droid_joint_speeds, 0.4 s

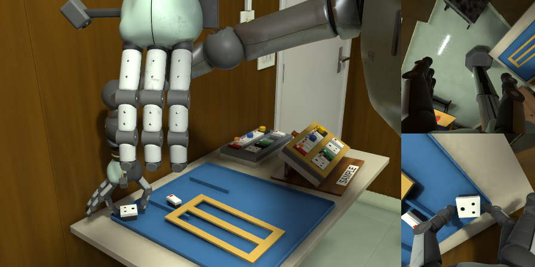R joints 73 19 -99 36 -69 2 89, 652 -271 35, -1 0 -100, 94 33 -1, 53, tips 0 -36 145, 23 102 129, 0 34 147, -23 102 129. L joints -26 136 50 124 -74 40 -110, 418 247 457, 0 0 -100, 0 -100 0, 126, tips 0 76 145, 23 -74 147, 0 -74 147, -23 -74 147. Torso joints 891. Base. Camera 333 641 598, 12 -93 -35, -99 -12 -2

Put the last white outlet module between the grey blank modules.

[0.00, 0.00, 0.00, 0.00, 0.00, 0.00, 0.00, 0.65, 0.000, 0.012, 0.000, 0.000, 0.000, 0.000, 0.000, -0.012, 0.000, 0.000, 0.000, 0.000, 0.00, 0.00, 0.00, 0.00, 0.00, 0.00, 0.00, 0.00, 0.000, 0.000, 0.000, 0.000, 0.000, 0.000, 0.000, 0.000, 0.000, 0.000, 0.000, 0.000, 0.000, 0.000, 0.000, 0.000]
